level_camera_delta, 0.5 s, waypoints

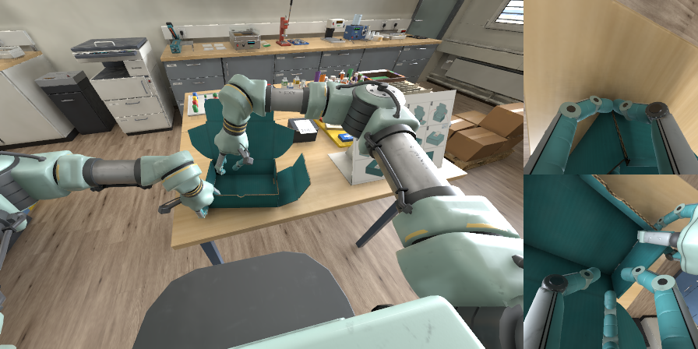R -113 394 419, -26 96 7, -96 -26 -8, 34, tips 0 -25 147, 21 13 146, -22 12 146. L -182 492 330, -1 96 27, -89 -14 43, 5, tips 0 10 142, 7 0 141, -12 -5 143. Base. Head -11 46. Camera 511, 0 72 69, 100 0 0

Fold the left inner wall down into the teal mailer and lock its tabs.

R438516493489501509501t500500500i499501500m500500500 L499500500500500500498t502481487i483512485m514509491 B500500500
